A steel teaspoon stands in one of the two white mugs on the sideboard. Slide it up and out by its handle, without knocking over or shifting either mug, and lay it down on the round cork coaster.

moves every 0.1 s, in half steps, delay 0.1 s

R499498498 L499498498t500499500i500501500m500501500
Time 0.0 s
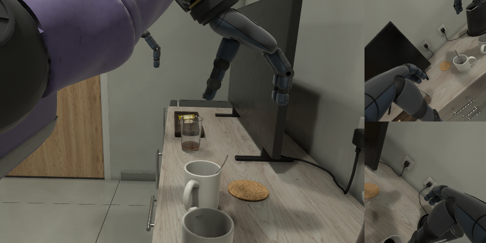C516 R526520356499600499600501502083t517489604i526592607m507592607e472503292 L474518443499600500400499499083t517511604i526408607m507408607e385503460

L503500495496500501500t500489501i500512500m500512500
L515506489489498502500
L529514482483496504500t500485501i500512500m500512500
L542522477474496506500t500487500i500511500m500511500
L550526473470496507500t500488500i500512500m500512500
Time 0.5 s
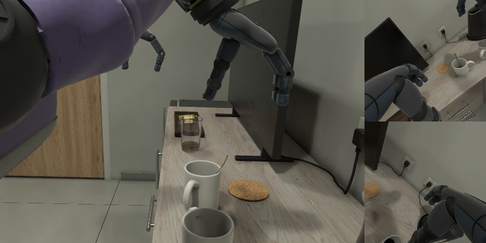C516 R526520356499600499600501502083t517489604i526592607m507592607e472503292 L480522439496599487400495497058t517496606i526422607m507422607e392505462

L552528471467496509500t500494500i500510500m500510500
R497496497 L553528469467494509500t500496500i500505500m500505500
L553528469465494508500t500496500m500501500
L553530469465494508500t500488499i500506499m500503499
L554530470466494506500t500498500i500504500
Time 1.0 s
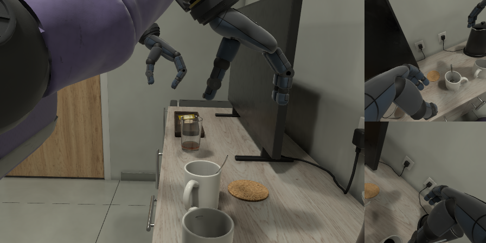C516 R526520356499600499600501502083t517489604i526592607m507592607e472503292 L495530431489589456401485495038t517486605i526432607m507432607e406510460

L553530469468494507500t500502500i500501500m500501500
L553530469467496509500i500498500m500498500
L553530469465496508500
L553530469466494506500i500499500m500499500
L553532469468494507500
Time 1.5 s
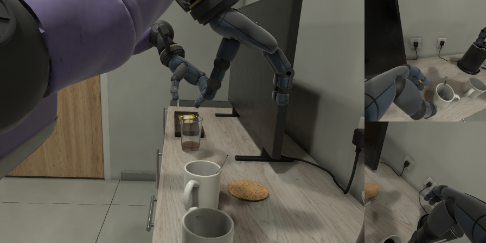C516 R526520356499600499600501502083t517489604i526592607m507592607e472503292 L510539422485570430403476497040t517487605i526432606m507432606e420517451

L553532469467494509500
L549532468467494509500
L545534466467494509500
L539536464467494509500
L534538461467494509500
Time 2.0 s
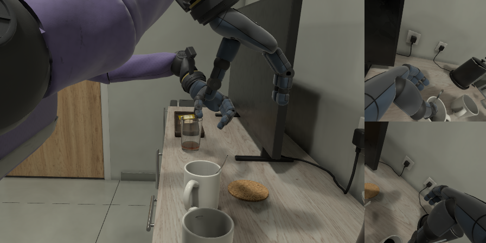C516 R526520356499600499600501502083t517489604i526592607m507592607e472503292 L523548413484543411405467501040t517487605i526432606m507432606e434520440

L526540459468494507500
L517542455470494507500
L508538459473494508500
L500530465478496505500
L497518479487498503500
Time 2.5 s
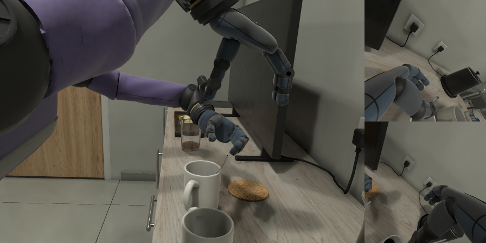C516 R526520356499600499600501502083t517489604i526592607m507592607e472503292 L527558402486517402408462506040t517487605i526432606m507432606e443521429

L496506489
hold
hold
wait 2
L496496499
L496494499
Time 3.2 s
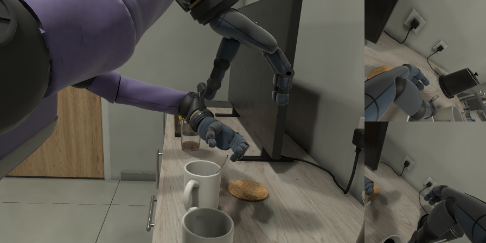C516 R526520356499600499600501502083t517489604i526592607m507592607e472503292 L527559401486515402408461507040t517487605i526432606m507432606e443522428

hold
L497496497
hold
hold
L497504485t500495500i500505500m500505500
L495510470
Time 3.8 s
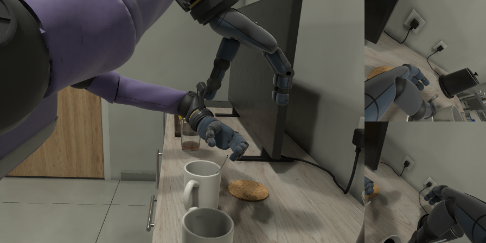C516 R526520357499600499600501502083t517489604i526592607m507592607e472503292 L527559400487515402408462507038t517487605i526433606m507433606e443522428

L495512462t500495500i500505500m500505500
L494510464t500496500i500505500m500505500
L495506470t500496500i500505500m500505500
L495502478t500496500i500505500m500505500
L497498487t500496500i500505500m500505500
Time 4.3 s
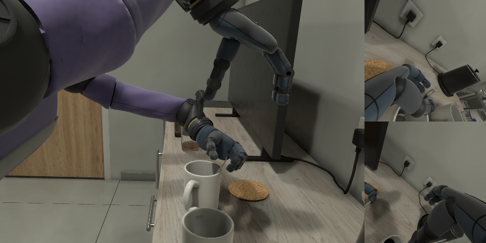C516 R526520356499600499600501502083t517489604i526592607m507592607e472503292 L526562392486515402408462507023t517480606i526441606m507441606e441524424

Lt500496500i500505500m500505500
Lt500496500i500505500m500505500
Lt500496500i500505500m500505500
Lt500496500i500505500m500505500
Lt500495500i500505500m500505500
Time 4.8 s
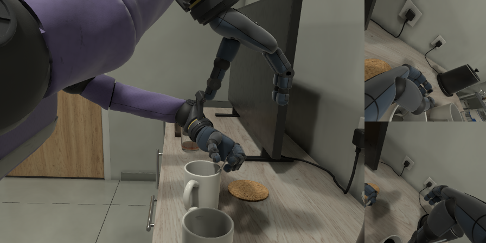C516 R526520356499600499600501502083t517489604i526592607m507592607e472503292 L526562392486515402408461507011t517475606i526449606m507449606e441524423

Lt500495500i500505500m500505500
Lt500495500i500505500m500505500
Lt500495500i500504500m500504500
Lt500495500i500503500m500503500
Lt500498499i500501499m500500499
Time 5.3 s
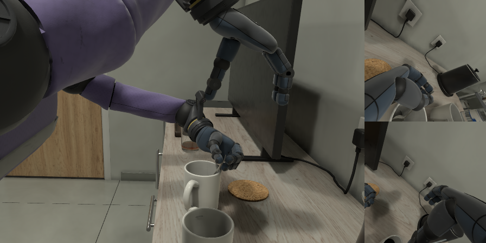C516 R526520356499600499600501502083t517489604i526592607m507592607e472503292 L526562392486515402408461507000t517470606i526454607m507454607e441524423

Lt500494498i500504498m500502499
L498494500t501490496i500507496m500504498
L498478500t501489496
L500460500i500508496m500504498
L500438500
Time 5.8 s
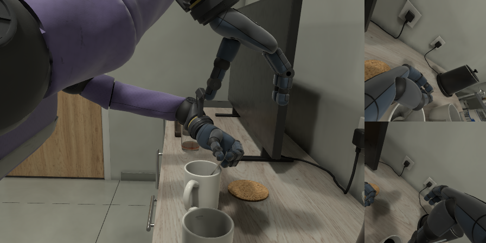C516 R526520356499600499600501502083t517489604i526592607m507592607e472503292 L526557392487515402408461507000t517468605i526455606m507455606e440524424

L502420500
L502410500i500507497
L503412503
L507422504509504498500
L513438505520508494500
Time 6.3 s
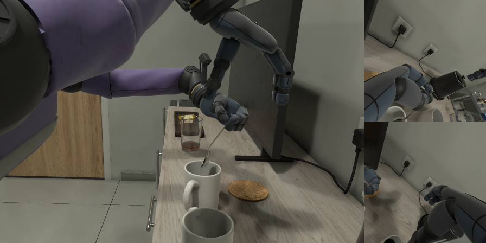C516 R526520356499600499600501502083t517489604i526592607m507592607e472503292 L528537393486518403408462507000t517468605i526455606m507455606e438523429

L515460506528510494500
L515482506530512495500
L516496504532512493500
L516502504534512494500
L516506504534512494500
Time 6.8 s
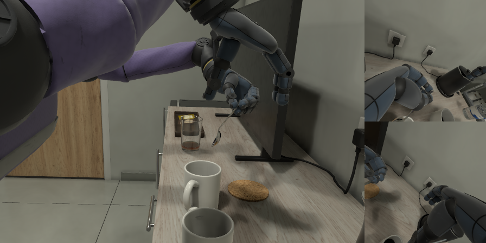C516 R526520357499600499600501502083t517489604i526592607m507592607e472503292 L532534395478545414407465506000t517468605i526455606m507455606e446517435

L515508506534512494500
L514510503532512493500
L514512503532512493500
L514514501534512494500
L514516501534512494500
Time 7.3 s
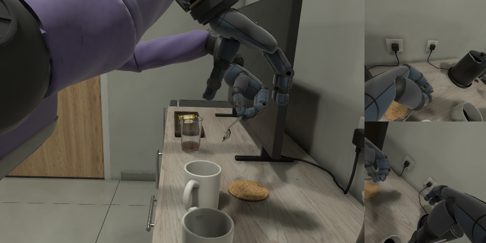C516 R526520356499600499600501502083t517489604i526592607m507592607e472503292 L537539397472572437405469507000t517468605i526455606m507455606e453512436

L514522501534512494500
L512528501534512494500
L512532501532512493500
L512538501532510493500
L510548500535512492500
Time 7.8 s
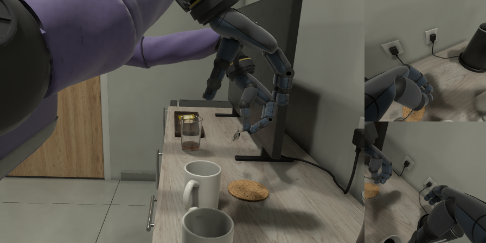C516 R526520356499600499600501502083t517489604i526592607m507592607e472503292 L541548399471588462404472508000t517468605i526455606m507455606e458509434

L508560500534512494500
L509570498534512494500
L509576498534512494500
L507578497532512493500
L504572499530510493500
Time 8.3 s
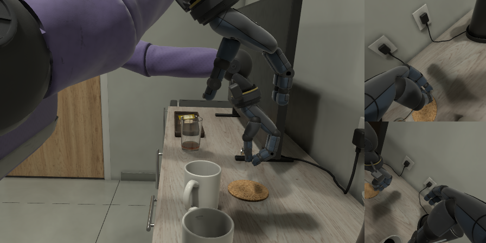C516 R526520356499600499600501502083t517489604i526592607m507592607e472503292 L544568400473596495404474511000t517468605i526455606m507455606e462509427

L504556499524508495500
L502536499515506495500
L500516498
L496504499502500499500
hold
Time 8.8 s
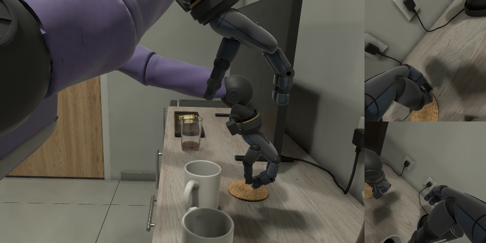C516 R526520356499600499600501502083t517489604i526592607m507592607e472503292 L545577400477597508404476512000t517468605i526455606m507455606e464509421

hold
L496508499
L496518499500502498500
L497522497
L497522497500502498500
